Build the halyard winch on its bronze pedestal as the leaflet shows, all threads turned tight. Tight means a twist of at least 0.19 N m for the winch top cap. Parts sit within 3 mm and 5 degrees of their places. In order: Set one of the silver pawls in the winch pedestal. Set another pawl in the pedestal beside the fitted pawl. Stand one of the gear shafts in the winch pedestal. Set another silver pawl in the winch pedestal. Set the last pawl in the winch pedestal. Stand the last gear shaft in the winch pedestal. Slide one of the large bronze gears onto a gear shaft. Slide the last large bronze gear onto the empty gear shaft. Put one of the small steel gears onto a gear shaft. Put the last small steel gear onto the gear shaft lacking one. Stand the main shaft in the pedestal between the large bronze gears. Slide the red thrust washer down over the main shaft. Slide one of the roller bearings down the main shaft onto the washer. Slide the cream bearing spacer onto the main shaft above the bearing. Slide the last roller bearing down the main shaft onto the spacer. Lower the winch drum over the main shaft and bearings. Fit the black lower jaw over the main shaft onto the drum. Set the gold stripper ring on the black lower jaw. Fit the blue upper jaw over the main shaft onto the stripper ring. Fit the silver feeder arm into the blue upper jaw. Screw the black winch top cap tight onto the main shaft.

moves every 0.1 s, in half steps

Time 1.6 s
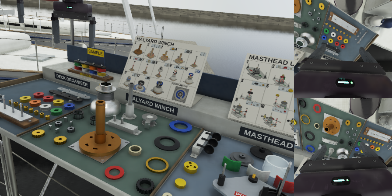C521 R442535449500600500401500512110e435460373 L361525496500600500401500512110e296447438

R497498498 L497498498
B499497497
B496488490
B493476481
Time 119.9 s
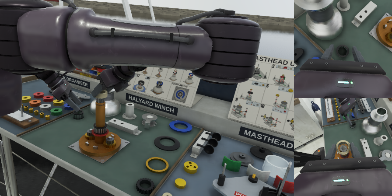C521 R466573439443571543560500580046e531512339 L432612492564577509515500401061e327518464

R500526500
R500528500
R499524497
R499522497
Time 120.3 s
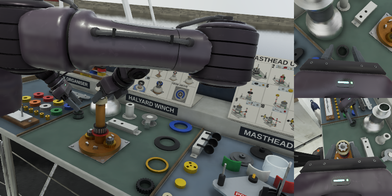C521 R466579439443570543560500580046e531514339 L433612492564577509515500401061e327518464

R499534497
R499550497
R499560497
R499562497
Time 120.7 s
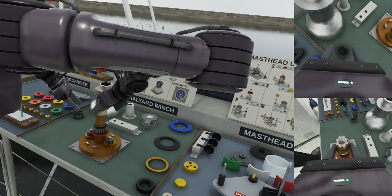C521 R466590439443571542560500580046e531518341 L432612492564577509515500401061e327518464

R499560497
R499552497500500500500e498516520
R499536497e499506518
R498518499e499504513
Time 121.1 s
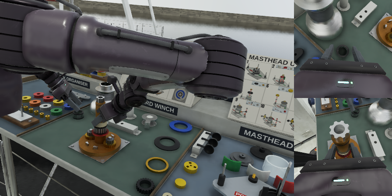C521 R466600439443570542560500580046e531521344 L433612492564577509515500401061e327519464

R498506499
hold
hold
R499502497500500500510 L498508499
R499502497500500500508 L499518497
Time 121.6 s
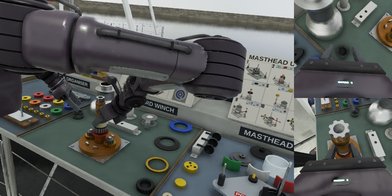C521 R466600439443570543560500580046e531521344 L432613492564577509515500401061e328519464

L499530497
L499538497
L499536497
L499526497502500501476
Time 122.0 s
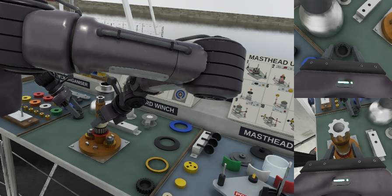C521 R466601439443570542560500580054e531521344 L433621492564577509515500401061e330523465

L499514497
L498504496
hold
hold
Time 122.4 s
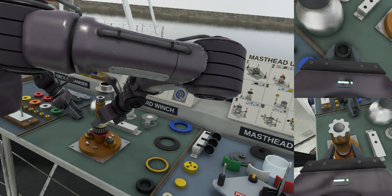C521 R466601439443570543560500580054e531521344 L432623492563577510515501401048e331523465

hold
R499494497
R499476497
R503462495498498499540
R524474479495498492540
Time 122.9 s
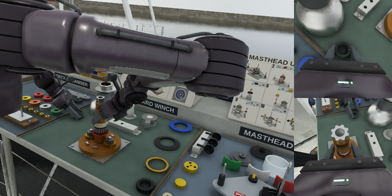C521 R466597439443571542559500580054e531520343 L432623492563577510515501401048e331523465

R547494467490496485540
R567512472486496480540
R579522488483498478540 L501496498
R588530505480498474540 L500478500
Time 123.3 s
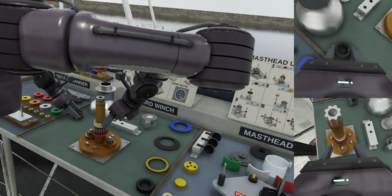C521 R480598434453581534558500582076e531516342 L432622492563577510515501401048e331523465

R595534516480500472534 L500456496
R598536523480502472500 L510438478
R598536527480500472500e485482584 L523426458
R598538530480500472500e481484591 L535420441e502466501
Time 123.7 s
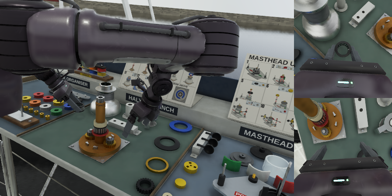C521 R501607439471594519558501582110e530513356 L435610488563577510515501401048e327519464

R599536533481502470500 L540418433
R594536530482502471500 L545414427
R588534529483502474500 L547414424498502499500
R577530527484502476500 L548416419
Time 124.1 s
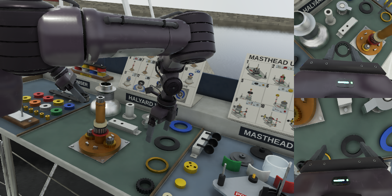C521 R523615446491599506559501581110e523513374 L445592472563577509514500401048e330512465

R561524522488500481500 L548418419
R533514510493500489500 L551422418e560464517
R511504502 L551430418e572458515
L552446419
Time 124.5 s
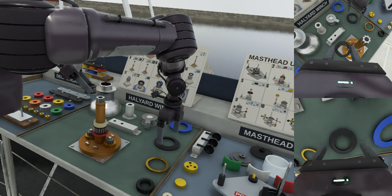C521 R531618450499600499559501580110e517515384 L456575455564577509514500401048e342504468

L553462422
L551486430
L544504442
L525508466
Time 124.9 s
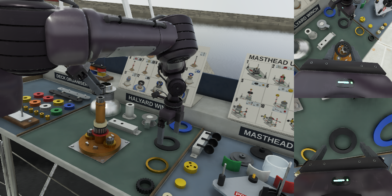C521 R532618450499600499559501580110e517515384 L467571440563577509514500401048e360500470

hold
hold
hold
hold
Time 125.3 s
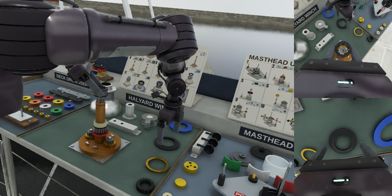C521 R531618450499600499559501580110e517515384 L468572438564577509514500401048e362501470

hold
R498498496
L497498498500498500500
hold
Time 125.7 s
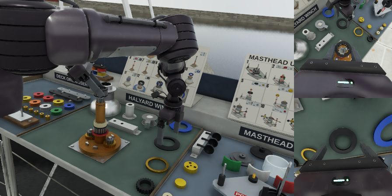C521 R531618449499600499559501580110e517515384 L468572439563577509515500401048e362501470

hold
hold
R497498498 L498508499503500499500
L498518499504500500500
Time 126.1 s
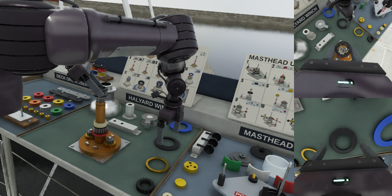C521 R531618449499600499559501580110e517515384 L468573438564577510515501401048e362501470

L498526499
L497530498
L497528498e506512501
L498524499
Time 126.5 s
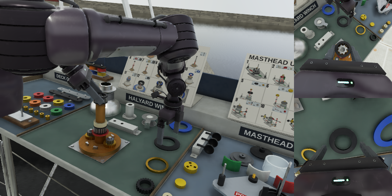C521 R531618449499600499559501580110e517515384 L468579438563577511515502401048e364504470

L497540498
L497558498
L498564499
L498560499
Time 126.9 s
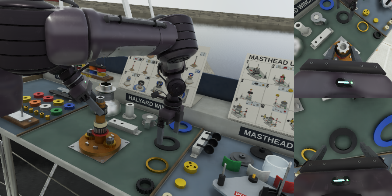C521 R531618449499600499559501580110e517515384 L469590439563577511515502401048e365511470

L497542498
L497522498
L497510498
hold
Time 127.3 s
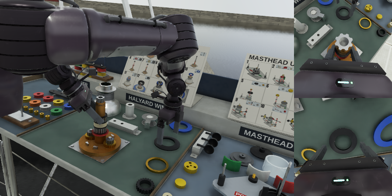C521 R531618449499600499559501580110e517515384 L468597438563577511515502401048e365515470

hold
L498500499500500500510
L498500499502500501508
hold
hold
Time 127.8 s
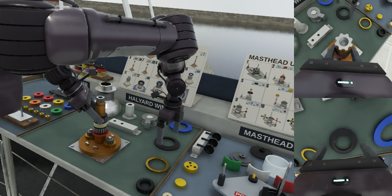C521 R531618449499600499559501580110e517515384 L468597438563577511515502401056e365515470

hold
hold
L497494498
L497476498
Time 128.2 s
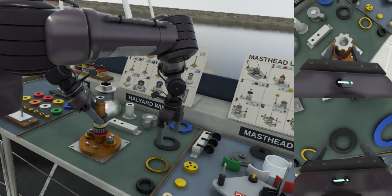C521 R531618449499600499559501580110e517515384 L468597438563577511515502401056e365515470

L492460498500500500519
L465462493498504503500e473468503
L440472492499506506500
L436480511498504511500
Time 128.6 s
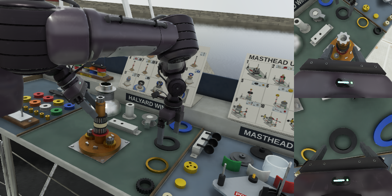C521 R531618449499600499559501580110e517515384 L462590437562578509512502401071e359509471

L445486537496500514500
L467490568497494517500
L483492592499490518500
L496492609496490519500
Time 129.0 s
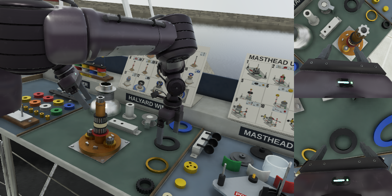C521 R531618450500600499559501580110e517515384 L454587451552585510516502401075e351504470

L503494618496488519500
L506494624496486519500e538482499
L507494625496486519500e552482498
L511494627496486519500e567488497
